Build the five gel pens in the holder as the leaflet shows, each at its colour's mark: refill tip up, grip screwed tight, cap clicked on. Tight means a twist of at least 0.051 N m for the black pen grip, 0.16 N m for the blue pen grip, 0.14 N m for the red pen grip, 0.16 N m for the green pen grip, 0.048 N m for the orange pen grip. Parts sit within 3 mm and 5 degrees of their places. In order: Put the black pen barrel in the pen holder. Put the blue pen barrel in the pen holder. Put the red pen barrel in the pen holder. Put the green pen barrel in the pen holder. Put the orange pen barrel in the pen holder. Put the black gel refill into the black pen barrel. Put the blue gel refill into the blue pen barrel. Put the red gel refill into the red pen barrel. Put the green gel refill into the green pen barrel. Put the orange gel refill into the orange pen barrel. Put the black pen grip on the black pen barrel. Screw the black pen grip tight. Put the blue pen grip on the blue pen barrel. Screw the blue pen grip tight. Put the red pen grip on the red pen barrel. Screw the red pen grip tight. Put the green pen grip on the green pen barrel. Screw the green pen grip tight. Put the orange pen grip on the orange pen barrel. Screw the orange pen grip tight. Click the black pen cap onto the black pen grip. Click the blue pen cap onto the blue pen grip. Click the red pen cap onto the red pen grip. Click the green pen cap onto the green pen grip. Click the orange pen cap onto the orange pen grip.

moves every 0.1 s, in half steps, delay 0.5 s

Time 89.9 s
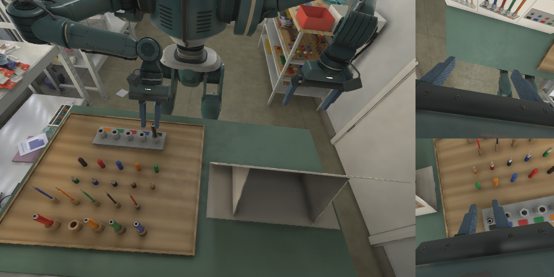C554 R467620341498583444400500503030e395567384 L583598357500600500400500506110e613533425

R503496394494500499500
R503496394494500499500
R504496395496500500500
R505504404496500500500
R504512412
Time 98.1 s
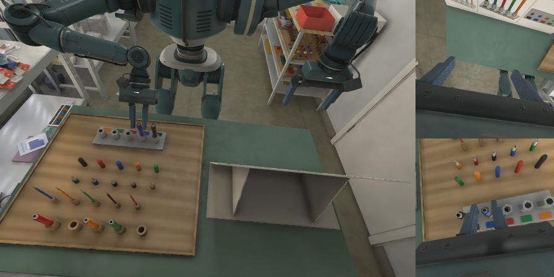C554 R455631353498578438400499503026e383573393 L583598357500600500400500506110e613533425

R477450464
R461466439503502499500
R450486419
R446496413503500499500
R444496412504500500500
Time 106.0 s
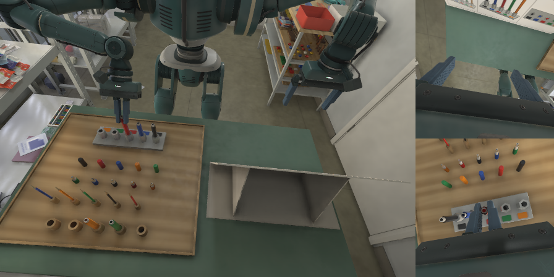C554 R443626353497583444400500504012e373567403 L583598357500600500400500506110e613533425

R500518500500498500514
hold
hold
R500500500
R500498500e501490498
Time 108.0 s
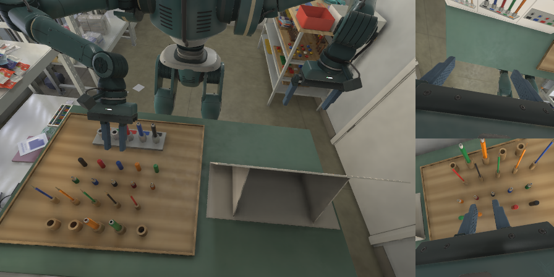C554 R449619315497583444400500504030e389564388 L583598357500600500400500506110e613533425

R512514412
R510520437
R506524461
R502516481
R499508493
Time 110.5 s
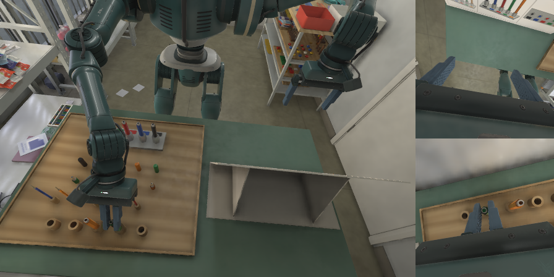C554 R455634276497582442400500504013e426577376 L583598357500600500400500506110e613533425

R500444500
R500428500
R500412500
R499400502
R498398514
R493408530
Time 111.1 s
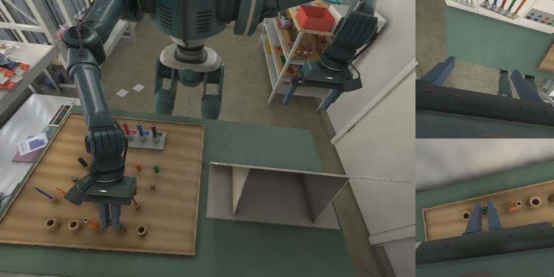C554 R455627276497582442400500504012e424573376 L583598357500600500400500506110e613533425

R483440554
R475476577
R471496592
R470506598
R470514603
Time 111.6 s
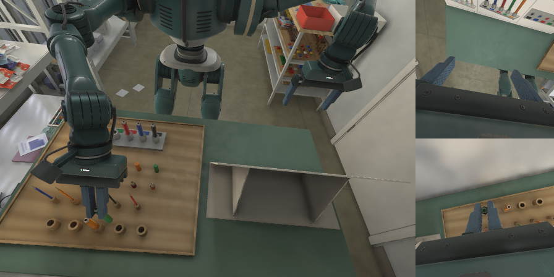C554 R455604279497582442400500504012e418560377 L583598357500600500400500506110e613533425

R470522603
R471526601
R469530602
R469532600
R471534601
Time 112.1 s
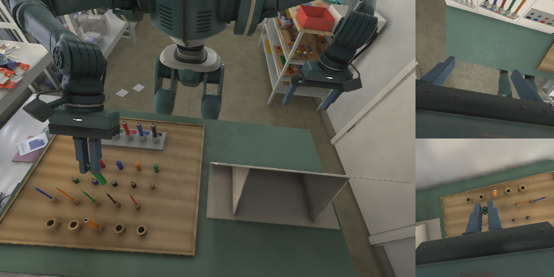C554 R446599304497581442400500504012e392556387 L583598357500600500400500506110e613533425

R471534601500500500500e448510558
R470532598
R474542589
R478556575
R485554548
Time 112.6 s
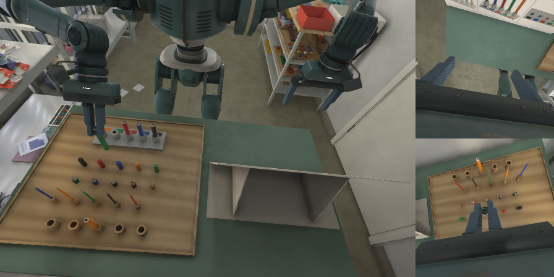C554 R439605329497582442400500504012e374559402 L583598357500600500400500506110e613533425

R496544520
R499530506
hold
R500502500
hold
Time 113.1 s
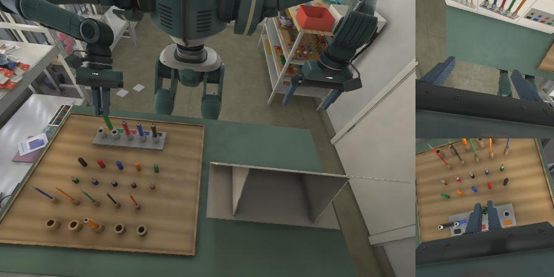C554 R432617353497581442400500504012e364564415 L583598357500600500400500506110e613533425

hold
R501502498
R500506496
R499508497502498501500
R498510499
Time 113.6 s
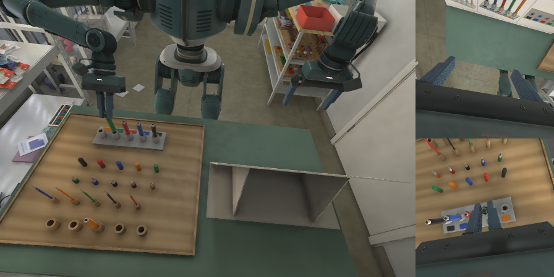C554 R431622354497582442400500504012e364566415 L583598357500600500400500506110e613533425

R498510499
R500510500
R500508500
hold
hold
R500506500
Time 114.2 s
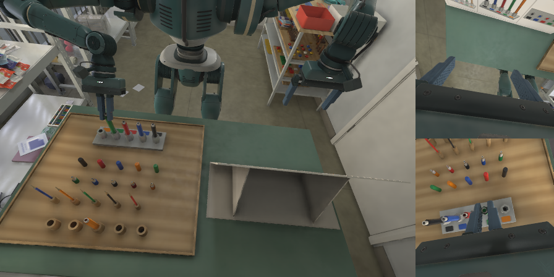C554 R431624354498582443400499503012e364566415 L583598357500600500400500506110e613533425

R500514500
R500520500
R500522500
R498522499
R498518499501500498514
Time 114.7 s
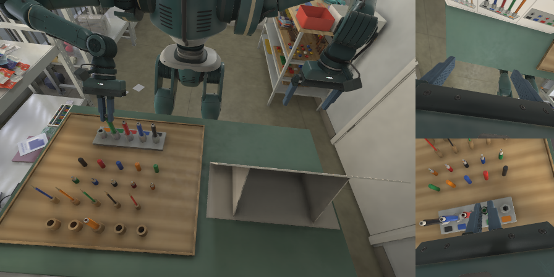C554 R431626354498582443400500503012e364567415 L583598357500600500400500506110e613533425

R498510499
R500504500
hold
R502498501
R500484500
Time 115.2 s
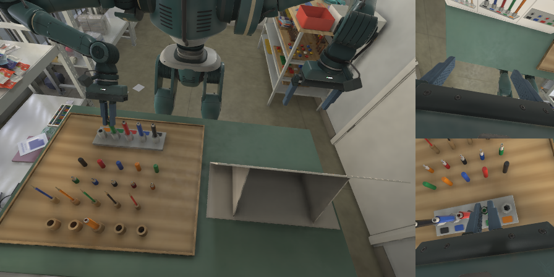C554 R431631354498582443400500503016e364570414 L583598357500600500400500506110e613533425

R502466496500500500504
R503450479e504472491 Le500502500
R506444457
R508462427
R510486406
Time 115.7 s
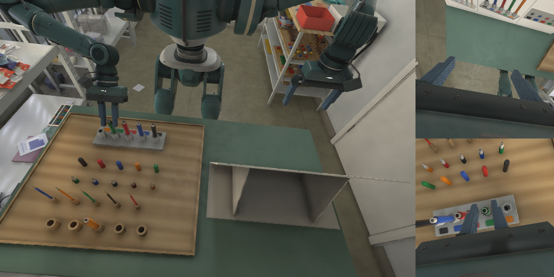C554 R431630354498582443400500503026e364569414 L583598357500600500400500506110e613533425

R511496396
R512496394
R512496394500500500500
R511496396
R512496394500500500500e561494446
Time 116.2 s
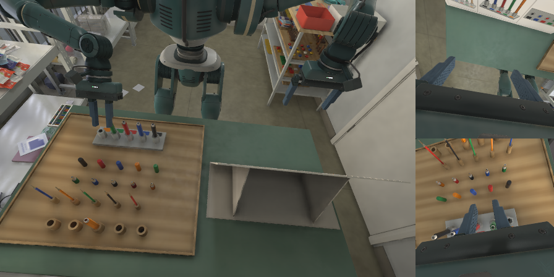C554 R433620336498582443400500503030e369564407 L583598357500600500400500506110e613533425

R512496394e564498449
R510494393
R511498396500502500500
R510506402
R511516411
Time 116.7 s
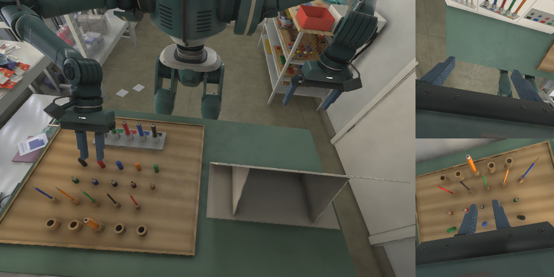C554 R437618306498583444400500504030e383563392 L583598357500600500400500506110e613533425

R506524437
R503524462
R499516482
hold
hold
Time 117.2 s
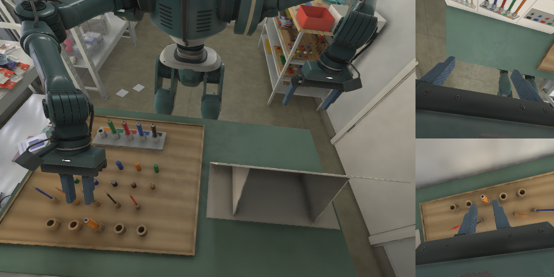C554 R439619282498583444400500505030e406567379 L583598357500600500400500506110e613533425

hold
R500512500
R500528500
R500540500
R500544500
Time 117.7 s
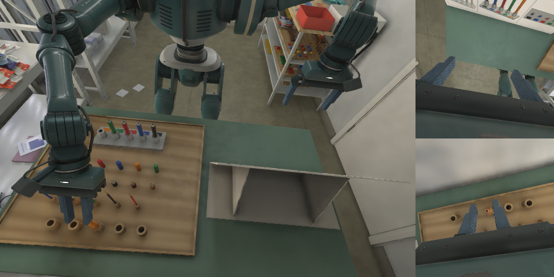C554 R440622277497583444400500505030e413570377 L583598357500600500400500506110e613533425

R500540500
R500532500
R500516500
R500506500
hold
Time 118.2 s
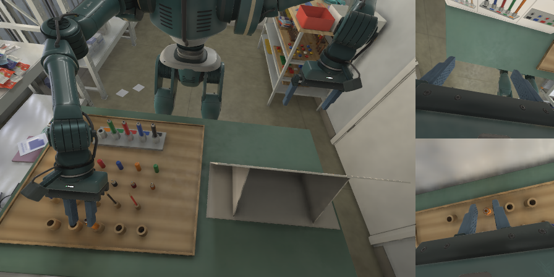C554 R440631277497583444400500505030e414574377 L583598357500600500400500506110e613533425

R500500500500500500470
hold
hold
hold
hold
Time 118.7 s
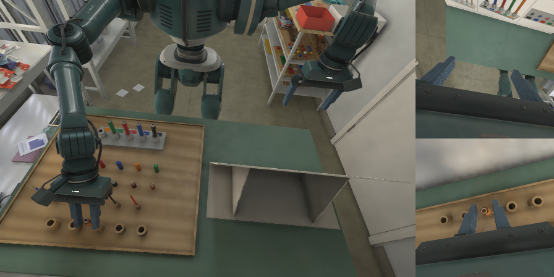C554 R440635277497583444400500505030e415576377 L583598357500600500400500506110e613533425

hold
R500498500
R500484500
R500466500
R500446500
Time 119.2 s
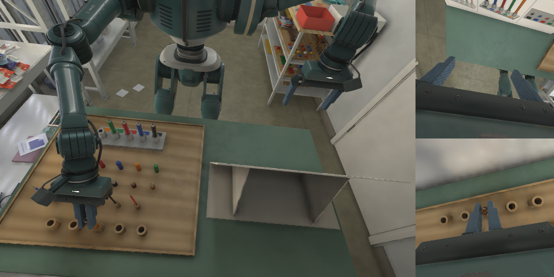C554 R440635277497583444400500505012e415576377 L583598357500600500400500506110e613533425

R500428500
R500412500
R499402502
R499398513
R493408530
R484440556
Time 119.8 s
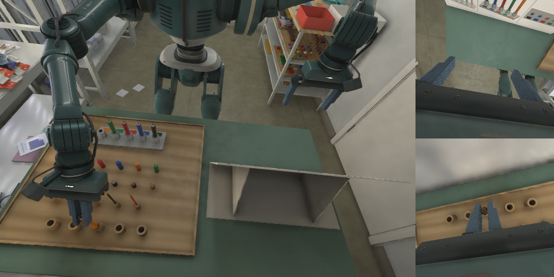C554 R440621277497582443400500505012e413570377 L583598357500600500400500506110e613533425

R477472584
R473496597
R473506602
R474516604
R475522603
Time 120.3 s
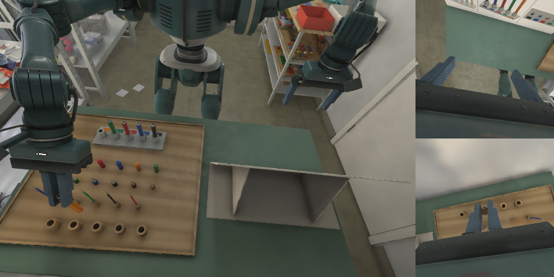C554 R438599284497582443400500505012e403557381 L583598357500600500400500506110e613533425

R473528602
R474530600
R473534602
R474534600
R476532601
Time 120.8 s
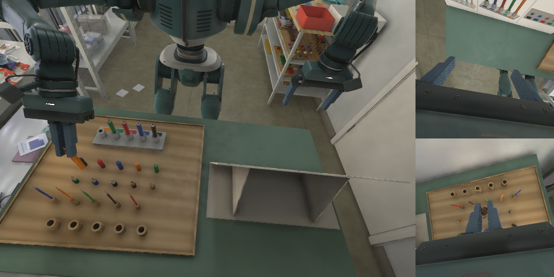C554 R430601314497582443400500504012e379556397 L583598357500600500400500506110e613533425

R476534599
R478546586
R481556568
R490554544
R496544518e497506512
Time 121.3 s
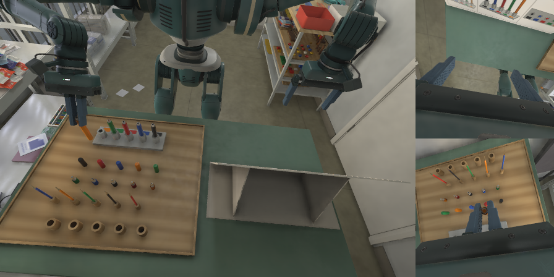C554 R423608339497582443400500505012e364561415 L583598357500600500400500506110e613533425

R500526504
hold
hold
hold
R498502499
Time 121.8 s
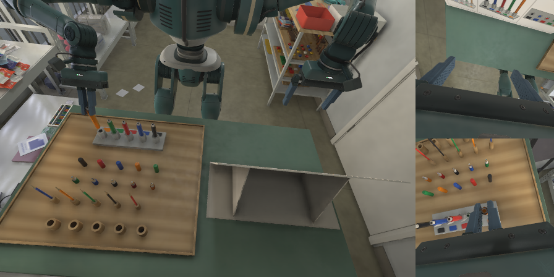C554 R419621354497583444400500505012e359565427 L583598357500600500400500506110e613533425

R499504497500498500500
R499508497
R499510497
R501510498
R500510500
R500510500
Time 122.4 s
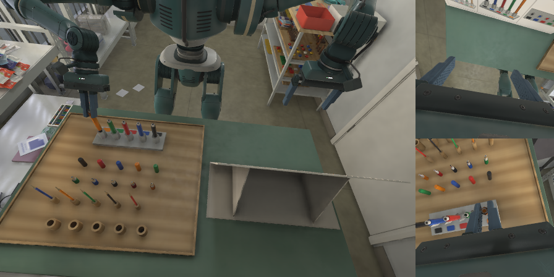C554 R419622354498583444400500504012e359565427 L583598357500600500400500506110e613533425

R500508500
hold
hold
R498506499
R498514499
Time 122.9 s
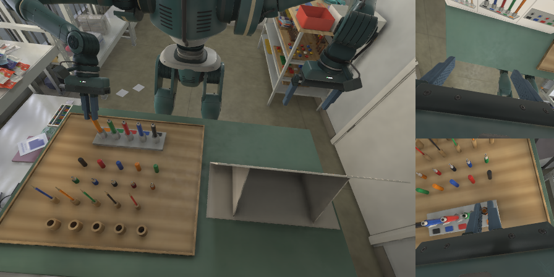C554 R419625354498583444400500504012e359566427 L583598357500600500400500506110e613533425

R498522499
R501524498
R501522498
R498518499500500500515
R498510499500500500514
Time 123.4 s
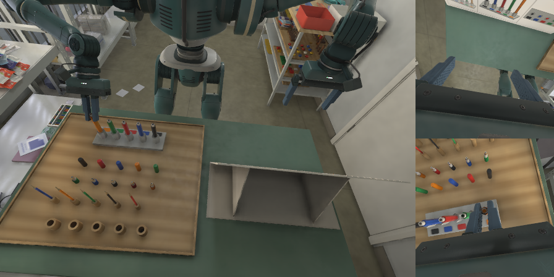C554 R419627354498583444400500504012e359567427 L583598357500600500400500506110e613533425

hold
R502500501
R502498501
R500484500
R502466496500500500496
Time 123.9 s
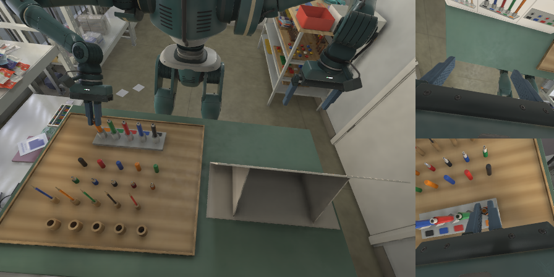C554 R419632354498583444400500504022e359569426 L583598357500600500400500506110e613533425

R510450482502500501500
R519446462504500500500
R530466437509500500500
R539488415513500499500e548480410
R546496404513500499500e562482403
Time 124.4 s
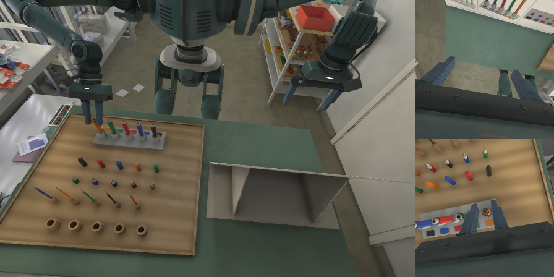C554 R419627353498583445400500504022e359568426 L583598357500600500400500506110e613533425

R546498404513500499500
R546498404512500499500
R544498404512500499500
R543500406513500499500
R543500406513500499500
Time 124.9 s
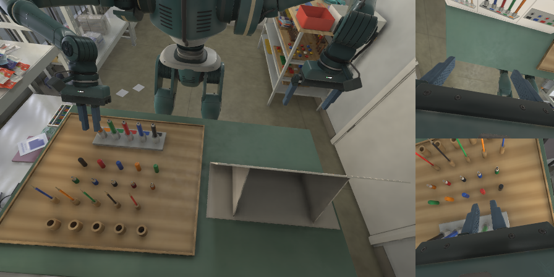C554 R429620333498588453400500504022e370562407 L583598357500600500400500506110e613533425

R542498409512500499500
R539498417511500500500
R530500437508500501500
R520500459504500500500
R507502479
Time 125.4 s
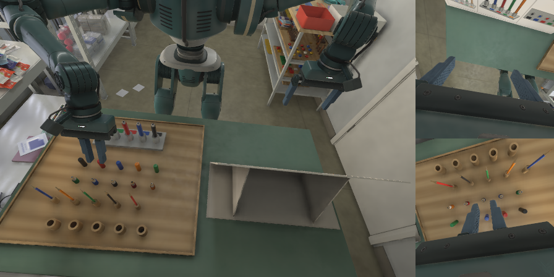C554 R441620309499593464400500504022e393562386 L583598357500600500400500506110e613533425

hold
hold
hold
hold
R499510502
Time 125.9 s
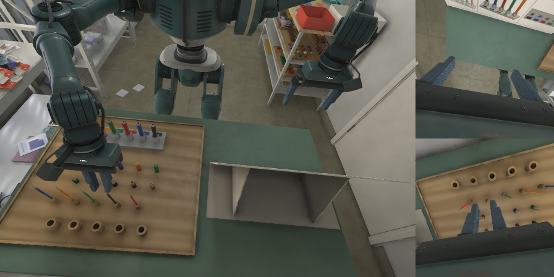C554 R448619294499596471400500504022e414564377 L583598357500600500400500506110e613533425

R499522502
R499534502
R499538502
R500534500
R500526500
